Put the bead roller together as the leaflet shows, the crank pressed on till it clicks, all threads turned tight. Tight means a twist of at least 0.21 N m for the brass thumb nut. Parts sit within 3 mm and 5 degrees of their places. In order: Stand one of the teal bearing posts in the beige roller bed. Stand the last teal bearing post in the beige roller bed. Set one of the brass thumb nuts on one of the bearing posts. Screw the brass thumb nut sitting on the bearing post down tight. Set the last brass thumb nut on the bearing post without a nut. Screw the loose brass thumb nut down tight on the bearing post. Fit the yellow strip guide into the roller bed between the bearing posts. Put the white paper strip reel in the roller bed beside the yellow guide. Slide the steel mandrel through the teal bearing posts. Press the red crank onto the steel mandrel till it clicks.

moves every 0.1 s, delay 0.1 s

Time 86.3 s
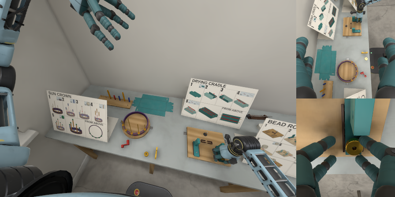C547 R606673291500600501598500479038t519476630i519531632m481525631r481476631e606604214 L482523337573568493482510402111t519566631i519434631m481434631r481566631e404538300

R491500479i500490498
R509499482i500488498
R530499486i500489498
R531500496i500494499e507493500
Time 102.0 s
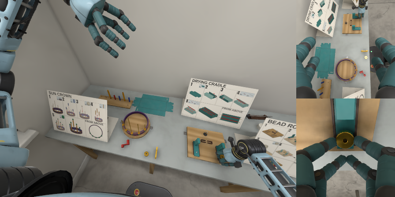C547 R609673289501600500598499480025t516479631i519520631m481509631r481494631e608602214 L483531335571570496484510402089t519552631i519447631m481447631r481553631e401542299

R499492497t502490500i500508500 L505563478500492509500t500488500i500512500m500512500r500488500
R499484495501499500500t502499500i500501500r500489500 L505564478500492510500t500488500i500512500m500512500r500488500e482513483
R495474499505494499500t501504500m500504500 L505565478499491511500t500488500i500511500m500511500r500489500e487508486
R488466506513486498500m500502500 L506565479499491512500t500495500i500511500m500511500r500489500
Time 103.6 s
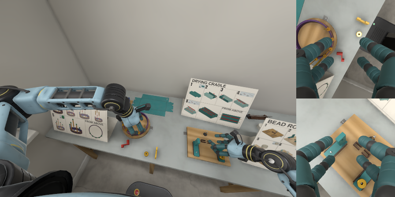C547 R588640305459571558581500558038t518473631i519527631m481527631r481473631e613590198 L491619311524597509526503404041t519529631i519471631m481471631r481529631e403564300

L506565480496490510500e529529513
R498498500 L505565480496491510500e531529511
L505566480495491509500
L505566481495492508500
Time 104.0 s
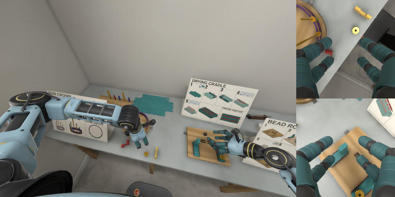C547 R586638307454567559579500562038t518473631i519527631m481527631r481473631e613590199 L492638305513599507536502407041t519529631i519471631m481471631r481529631e410571304

L505563482496492507500
L504559484497493506500
L503551486497495505500
L502542490498496503500
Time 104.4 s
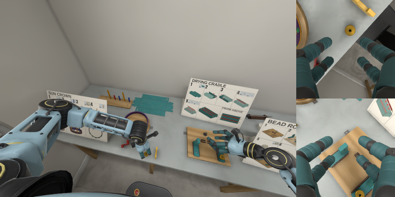C547 R586638307454567559579500562038t518473631i519527631m481527631r481473631e613590198 L494661299502600501545500410041t519529631i519471631m481471631r481529631e421584304

L500530495499498502500
L499518497
hold
L499502499
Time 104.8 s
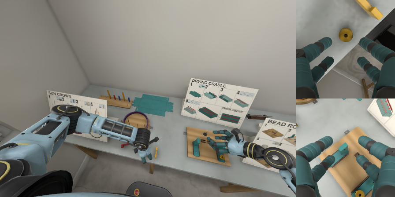C547 R586638307454567559579500562038t518473631i519527631m481527631r481473631e612590198 L494671297499600500547500412041t519529631i519471631m481471631r481529631e424588303

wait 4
L499499499
hold
hold
L498504499
L498508499
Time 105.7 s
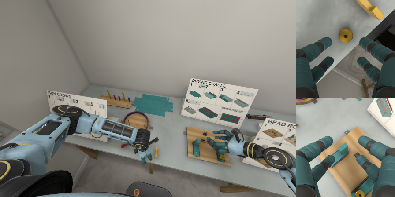C547 R586638307454567559579500562038t518473631i519527631m481527631r481473631e613590199 L495671297500600500547500412041t519529631i519471631m481471631r481529631e424588303

L498512498
L498512498
L498513498
L498512499
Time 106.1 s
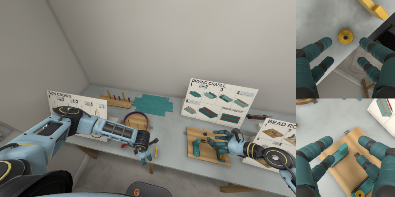C547 R586638307454567559579500562038t518473631i519527631m481527631r481473631e613590199 L494674297500600500547500412041t519529631i519471631m481471631r481529631e424589302

L498511499
L499509499
L499506499
hold
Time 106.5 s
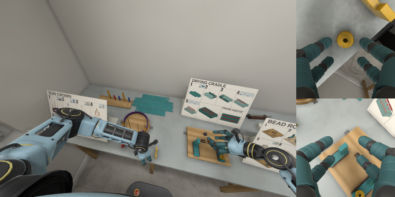C547 R586638307454567559579500562038t518473631i519527631m481527631r481473631e613590199 L494678297500600500547500412041t519529631i519471631m481471631r481529631e425591302

hold
hold
Lt500494500i500506500m500506500r500494500
Lt500497499i500504499m500504499r500496499
Lt500488497i500518495m500518495r500482495
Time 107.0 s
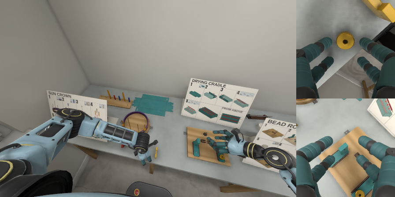C547 R586638307454567559579500562038t518473631i519527631m481527631r481473631e613590199 L494679297500600500547500412037t519527631i519473631m481473631r481527631e425591301

Lt500495500i500505500m500505500r500495500
Lt500497501i500503501m500503501r500497501
Lt500501501i500499501
Lt500490497i500516495m500515495r500485495
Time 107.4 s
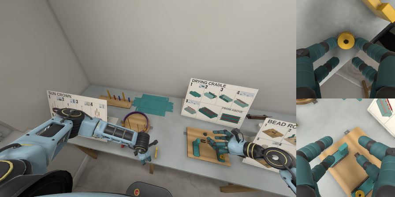C547 R586638307454567559579500562038t518473631i519527631m481527631r481473631e612590199 L494679297500600500547500412025t519521631i519480631m481480631r481520631e425591302

Lt500481491i500530485m500529485r500471485
Lt500479490i500532483m500531483r500469483
Lt500480492i500529485m500519489r500481489
Lt500484495i500526488m500512495r500488495
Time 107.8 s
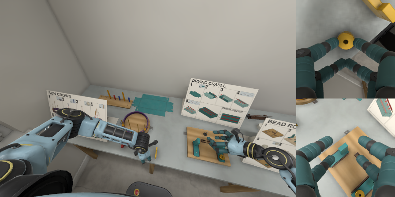C547 R586638307454567559579500562038t518473631i519527631m481527631r481473631e613590199 L494679297500600500547500412019t519518629i519482630m481495625r481505625e425591301

Lt500486496i500524490m500510496r500490496
Lt500490497i500518493m500508497r500492497
Lt500493498i500514495m500505498r500495498
Lt500496499i500510497m500501500r500499500
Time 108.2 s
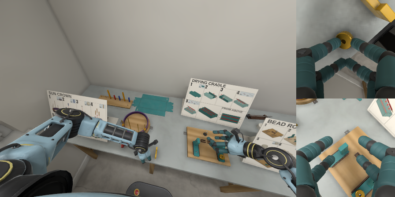C547 R586638307454567559579500562038t518473631i519527631m481527631r481473631e613591199 L494678297500600501547500412013t518515629i519485629m481494626r481506626e425591302

Lt500498500i500505499m500501500r500499500
Lt500499500i500501500m500501500r500499500
Lt500502499i500498500m500499499r500501499
Lt500504500i500495501m500497500r500504500
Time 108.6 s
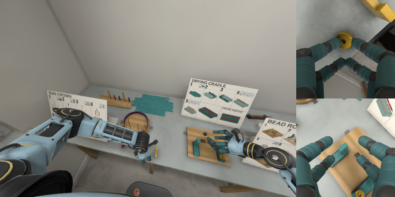C547 R586638307454567559579500562038t518473631i519527631m481527631r481473631e613591199 L494678297500600501547500412015t518516629i519485629m481493627r481507627e425591302

Lt500511501i500488502m500486502r500514502
Lt500513502i500485502m500483503r500517503
Lt500508501i500485501m500483503r500516503
Lt500503501i500492501m500488502r500511502
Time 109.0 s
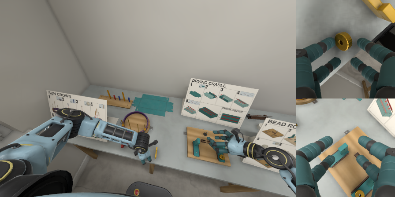C547 R586638307454567559579500562038t518473631i519527631m481527631r481473631e613590198 L494679297500600500547500412040t518528630i519472631m481479629r481521629e425591301

Lt500500501i500499501r500507502
Lm500496501
Lt500501500
hold
Lr500501500
R499499499
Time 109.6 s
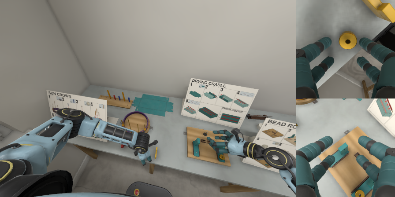C547 R586638307454567559579500562038t518473631i519527631m481527631r481473631e612590199 L494679297500600500547500412042t518529631i519471631m481472631r481529631e425591301

hold
hold
L500501498
L501502497
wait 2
L500500498
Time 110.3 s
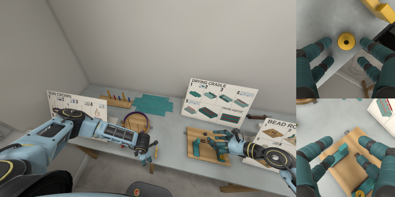C547 R586638307454567559579500562038t518473631i519527631m481527631r481473631e613590199 L494680296500600500547500412042t518529631i519471632m481472631r481529631e426591301

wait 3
Lt500489500i500511500m500510500r500490500
Lt500494499i500511498m500510498r500489498
Lt500497500i500505500m500504500r500496500
Lt500496500i500505500m500504500r500495500
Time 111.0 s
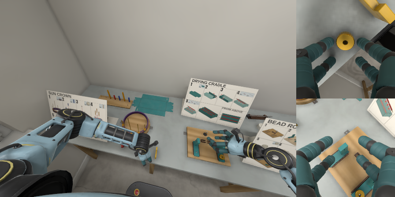C547 R586638307454567559579500562038t518473631i519527631m481527631r481473631e612590199 L494680296500600500547500412027t518522631i519478631m481479630r481521631e426591301

Lt500491498i500514496m500512497r500487496
Lt500481493i500528487m500527488r500472487
Lt500479491i500532483m500530485r500470484
Lt500486494i500523489m500514493r500486493
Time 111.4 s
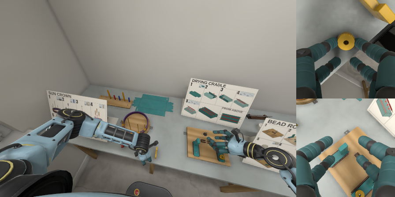C547 R586638307454567559579500562038t518473631i519527631m481527631r481473631e612590198 L494680296500600500547500412020t518519630i519482630m481493626r481506626e426591301

Lt500488496i500519492m500505498r500496499
Lt500490497i500517493m500503499r500498500
Lt500491497i500516494m500502500r500499500
Lt500492498i500514495m500501500r500499500
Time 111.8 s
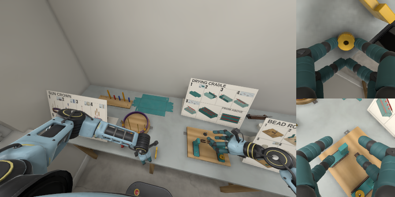C547 R586638307454567559579500562038t518473631i519527631m481527631r481473631e612590198 L494680296500600500547500412021t518519630i519482630m481493626r481506626e426591301

Li500513495m500501500r500499500
Lt500493498i500512495m500499500r500501500
L499498500i500511496r500501500
L499489499t500494498i500510496m500498500r500502500
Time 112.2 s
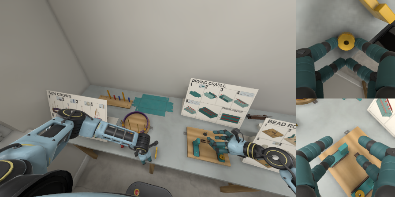C547 R586638307454567559579500562038t518473631i519527631m481527631r481473631e612590198 L494680296500600500547500412021t518520630i519482630m481492627r481507627e426591301

L499478500500498500500r500502501
L498464504500490500500t500493498i500511496r500501500
L497454510500480500500t500492498i500513496m500502500r500498500
L496449514500471500500t500491497i500514495m500504499r500496499
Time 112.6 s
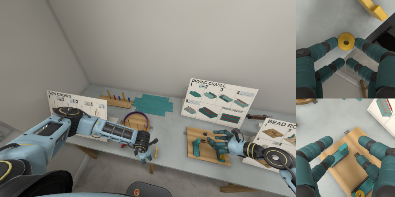C547 R586638307454567559579500562038t518473631i519527631m481527631r481473631e612590199 L494670297500600500554500416022t518520630i519482630m481491627r481508627e423588302

L495448517500465500500t500490497i500515495
L495450518500462500500t500489497i500516495m500504499r500496499
L495452519500460500500t500490497i500515495m500502499r500498499
L495454519500460500500t500491498i500514495m500501500r500499500
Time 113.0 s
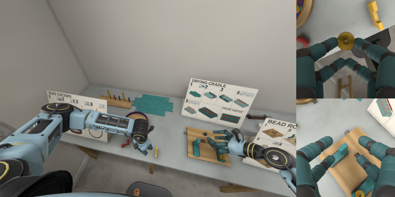C547 R586638307454567559579500562038t518473631i519527631m481527631r481473631e613590198 L493654303500600500583500444021t518519630i519481631m481493627r481506627e418583303

L495454518500460500500t500493499i500513496m500499501r500501501
L495453518500460500500t500494499i500511497m500497501r500503501
L495452519500460500500t500495498i500509497m500496501r500504501
L495453518499463500500t500496499i500507498m500495502r500505502e496483505
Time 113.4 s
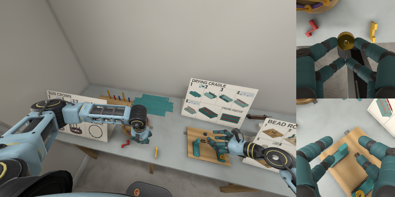C547 R586638307454567559579500562038t518473631i519527631m481527631r481473631e613590198 L492639309501600500599500485022t518519631i519481631m481491628r481509628e415579304

L496455518499466500500t500497499i500505499m500494502r500506502
L496461515499473501500
L497468512500480501500
L498479508i500507498m500499500r500501500
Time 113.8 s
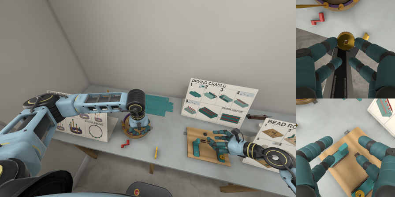C547 R586638307454567559579500562038t518473631i519527631m481527631r481473631e613591198 L491626314500600500598500519023t518520631i519481632m481486630r481514630e415574305

Lt500495498i500508497m500502499r500498499
L499496501500498500500i500509497m500503499r500497499
Lt500494498i500510497m500504499r500496499
Lt500493498i500511496m500504499r500496499
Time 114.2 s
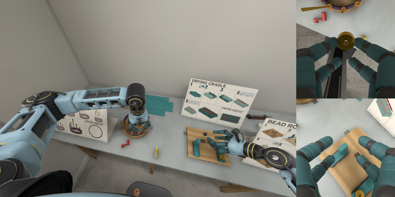C547 R586638307454567559579500562038t518473631i519527631m481527631r481473631e612590198 L490623316500600500597500523022t518520630i519481631m481487629r481512629e415573306

Lt500492498i500513496m500505499r500495499
Li500512496m500503499r500497499 B500498500
Lt500494499i500511497m500501500r500499500 B500492500
Lt500495499i500509498m500498501r500502501 B500483500
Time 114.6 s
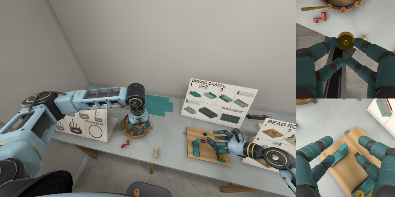C547 R587638307454567559579500562038t518473631i519527631m481527631r481473631e614590198 L491623316500600500597500523022t518519631i519481631m481491628r481508628e416573306

Lt500496499i500507498m500495501r500505501 B499473500
Lt500497499i500505498m500494501r500506501 B499464500
Lm500495501r500505501 B499457500
Lt500498499i500504498m500496501r500504501 B499451500
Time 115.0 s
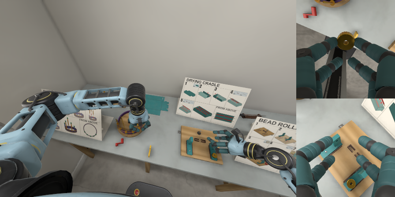C547 R587638307454567559579500562038t518473631i519527631m481527631r481473631e613590198 L491623316500600500597500523023t518520631i519481631m481486629r481513629e416573306

Lt500496499i500507498m500501500r500499500 B499446500
Lt500493498i500511497m500505499r500495499 B499441500
Lt500491497i500514495m500508497r500492497 B499439500
B499438500
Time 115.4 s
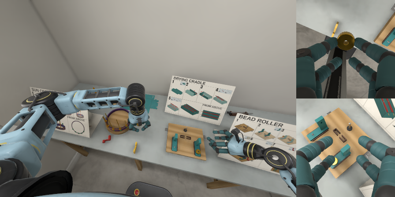C547 R587638307454567559579500562038t518473631i519527631m481527631r481473631e613590198 L491623316500600500597500523022t518519631i519481631m481489629r481511629e415573306

Lt500493498i500512496m500503499r500497499 B499438499
Lt500494499i500510497m500499501r500501501 B499439499
Lt500495499i500509498m500497502r500503502 B499443500
Lt500495499i500508498m500496502r500504502 B499447500
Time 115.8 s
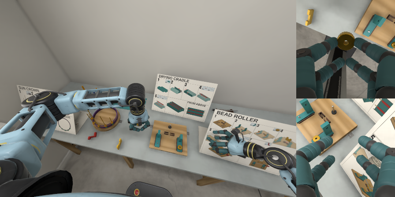C547 R586638307454567559579500562038t518473631i519527631m481527631r481473631e612590199 L490623316500600500597500523022t518520631i519481631m481491628r481509628e414573306

Lt500496499i500506498m500495501r500505501 B499453500
Lt500497499i500505498m500495501r500505501 B499460500
Lt500498499m500496501r500504501 B499468500
Li500504499m500497501r500503501 B500476500
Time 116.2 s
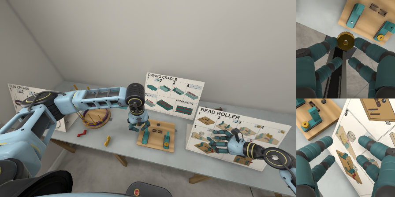C547 R586638307454567559579500562038t518473631i519527631m481527631r481473631e611590199 L490623316500600500597500523023t518520631i519481631m481486629r481514630e413573306

Lt500496499i500507498m500501500r500499500 B500486500
Lt500493498i500511497m500505498r500495498 B500494500
Lt500492498i500513496m500507498r500493498
Lr500494498
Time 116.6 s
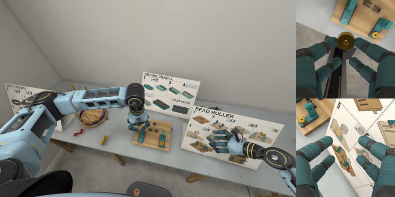C547 R586638307454567559579500562038t518473631i519527631m481527631r481473631e612590199 L490623316500600500597500523022t518520631i519481631m481488629r481511629e414573306

Lt500493498i500511496m500502499r500498499
Lt500494498i500509497m500499500r500501500
Lt500496499i500507498m500496501r500504501
Li500505499m500495502r500505502
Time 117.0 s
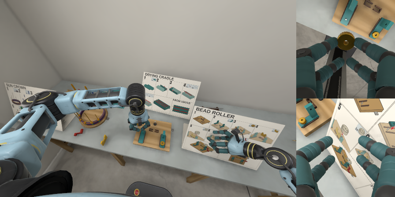C547 R586638307454567559579500562038t518473631i519527631m481527631r481473631e612590198 L490623316500600500597500523022t518520631i519481631m481490628r481510628e415573306

Lt500497500r500505502
Lr500503501
Li500506498r500501500
Lm500499500r500501500
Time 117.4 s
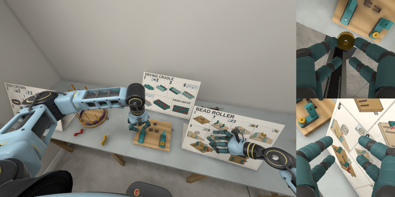C547 R586638307454567559579500562038t518473631i519527631m481527631r481473631e613590198 L490623316500600500597500523023t518520631i519481632m481486630r481514630e415573306

Lt500497499i500505499m500498501r500502501
Li500504499m500497501
Lt500498499i500503499r500502501
L499505499r500502500
